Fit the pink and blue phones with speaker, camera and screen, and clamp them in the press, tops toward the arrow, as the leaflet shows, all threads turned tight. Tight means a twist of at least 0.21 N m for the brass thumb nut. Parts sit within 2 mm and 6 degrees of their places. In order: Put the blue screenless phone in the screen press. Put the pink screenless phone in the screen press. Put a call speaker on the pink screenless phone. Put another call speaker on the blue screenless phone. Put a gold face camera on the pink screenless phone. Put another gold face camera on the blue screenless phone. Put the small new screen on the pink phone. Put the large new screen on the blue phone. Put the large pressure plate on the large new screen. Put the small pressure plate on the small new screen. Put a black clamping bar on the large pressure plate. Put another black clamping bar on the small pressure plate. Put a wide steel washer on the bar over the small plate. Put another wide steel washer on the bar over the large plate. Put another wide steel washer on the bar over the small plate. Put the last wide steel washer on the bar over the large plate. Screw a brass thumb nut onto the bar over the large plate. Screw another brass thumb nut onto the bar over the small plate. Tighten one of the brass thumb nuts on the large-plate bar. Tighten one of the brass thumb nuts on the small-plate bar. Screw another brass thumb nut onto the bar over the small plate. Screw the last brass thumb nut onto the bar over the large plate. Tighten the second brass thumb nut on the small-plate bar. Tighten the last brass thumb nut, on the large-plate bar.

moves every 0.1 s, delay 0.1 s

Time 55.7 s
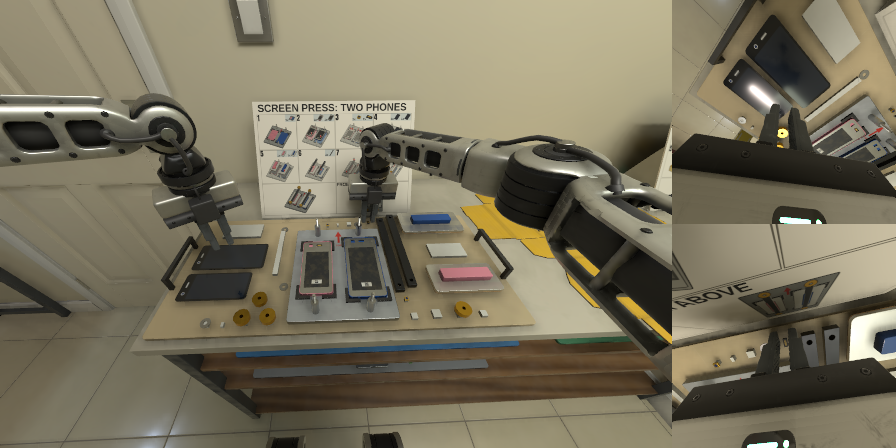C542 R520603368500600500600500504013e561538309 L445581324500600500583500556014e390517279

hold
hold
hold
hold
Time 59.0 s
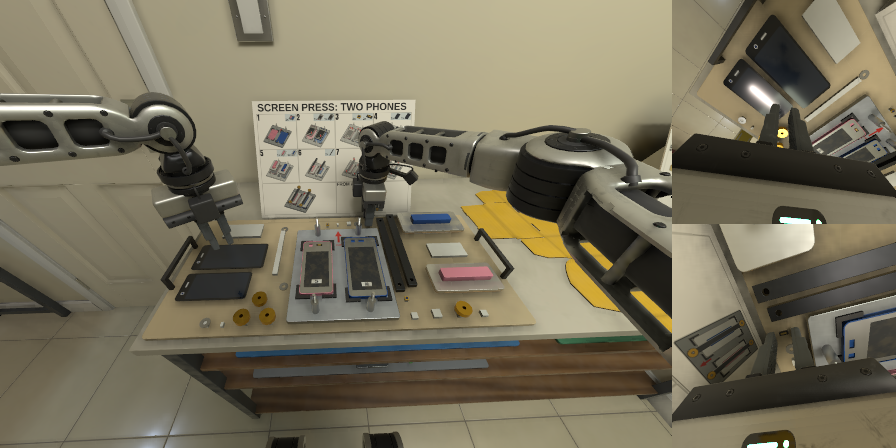C542 R520602365500600500501500400021e563535309 L445581324500600500583500556014e390517278

R500502500
R500501500
hold
R500501500500500500489
hold
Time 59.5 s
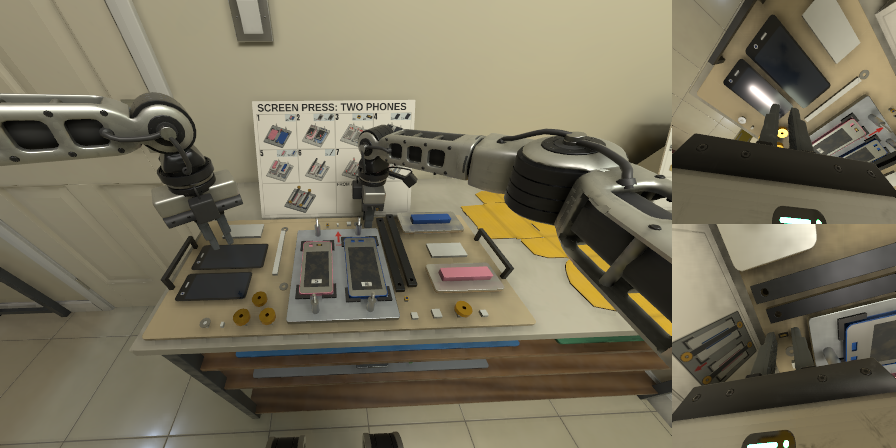C542 R519603365500600500501500400021e563536309 L445581324500600500583500556014e390517279

hold
hold
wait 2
R500491500 L508500506500511500500
R500479500 L517500513500522500500
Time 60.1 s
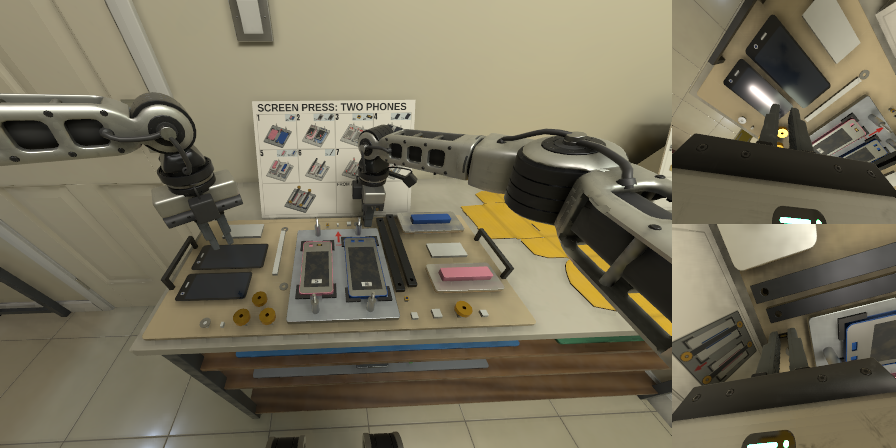C542 R519603365500600500501500400012e563536309 L445581324500600500583500556014e390517278

R500464499 L523500517500529500500
R499457495500498500500 L524500518500531500500
R498464491500487500500 L519500514500526500500
R496477487499474500500 L513500509500518500500
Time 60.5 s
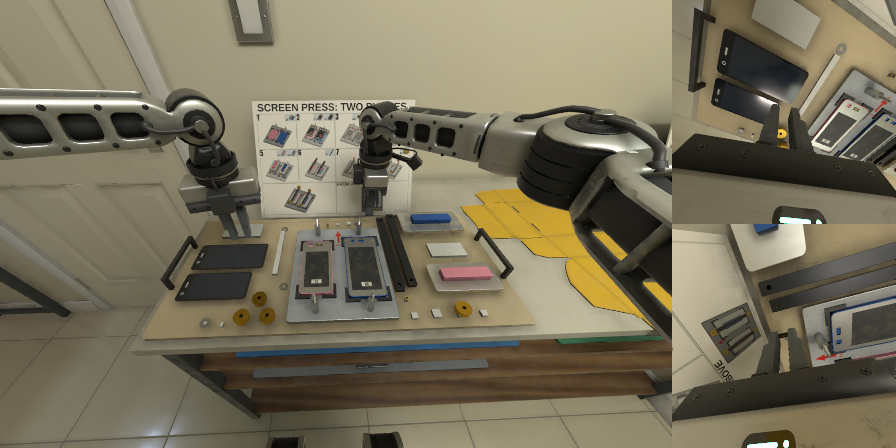C542 R519590364500600501502501400012e565529308 L453581331500600500598500521014e397517286

R496488484499465500500 L506500505500509500500
R496493484500461500500
R496498483500459500500
R495499482500459500500 L500500500
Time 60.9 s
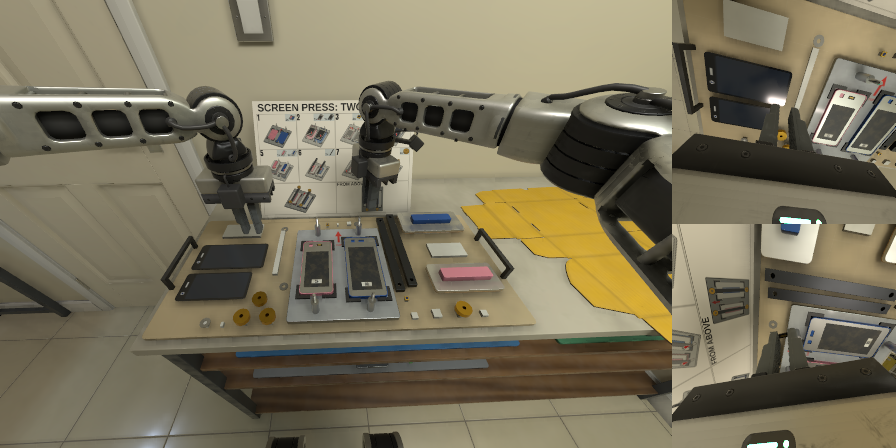C542 R518583358500600500547500412012e569526307 L457581333500600500600500504014e401518289

R495501482500459500500e508496498
R495502483499459500500e506496498
R496504484499459500500e507501498
R496506485500461500500
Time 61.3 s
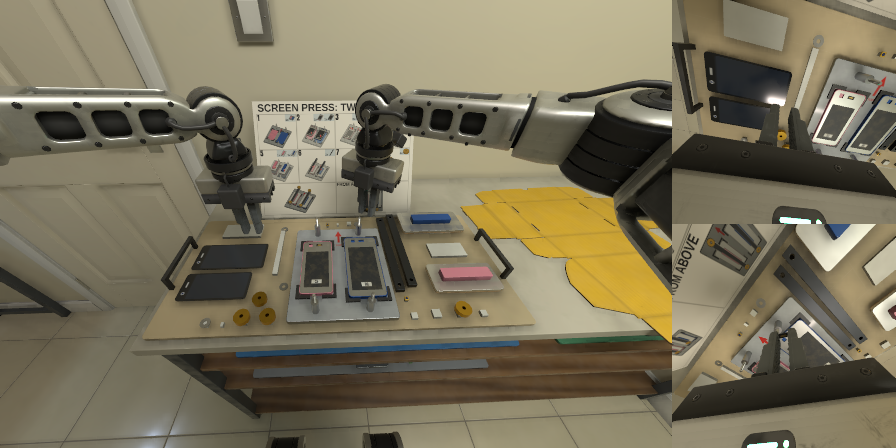C542 R516583351500600500589500455012e573525306 L457581333500600500600500504014e401518289

R496511486500469500500
R496517487500478500500
R498524491499488500500
R499526496
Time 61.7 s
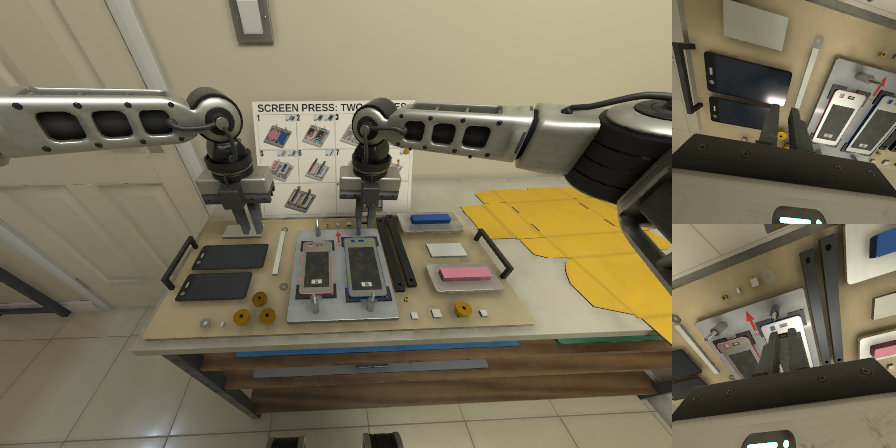C542 R514588344500600500600500500012e575528306 L457581333500600500600500504014e401518289

R499522498
R499515499
R500508500
hold
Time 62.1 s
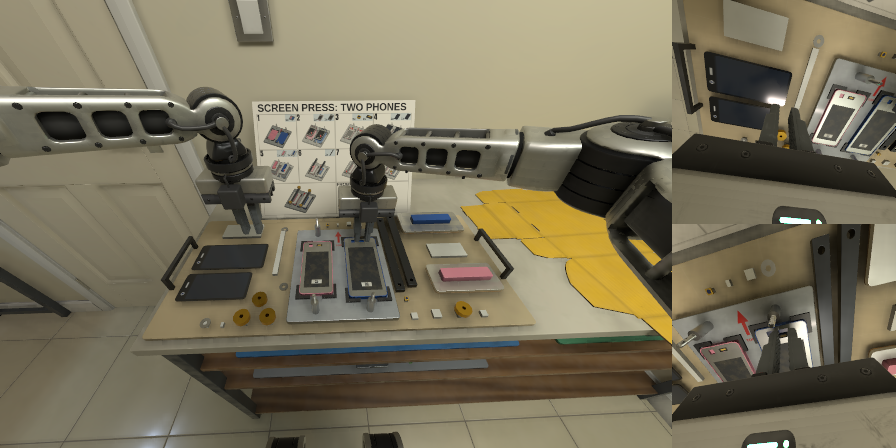C542 R514597343500600499600500504012e575532306 L457581333500600500600500505014e401518289

hold
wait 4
R500501500
R500503500501499500506
hold
